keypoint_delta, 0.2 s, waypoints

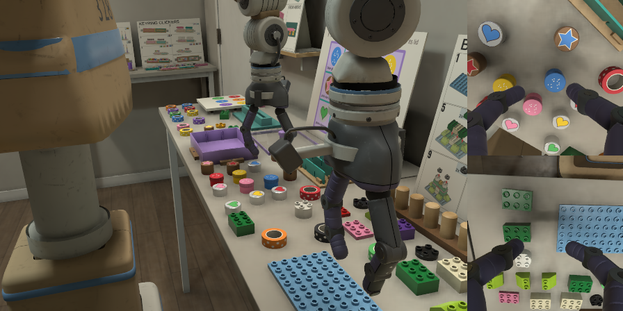R 109 245 367, 0 100 0, -26 0 96, 43, tips 0 -30 146, 0 29 146. L 57 288 842, 0 100 0, 84 0 -54, 43, tips 0 30 146, 0 -29 146. Base. Camera 363, -2 33 94, 100 5 0

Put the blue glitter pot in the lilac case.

R500500500501500495499500504t500501499i500500500 L505513485504500497497500502t500500500i500500500
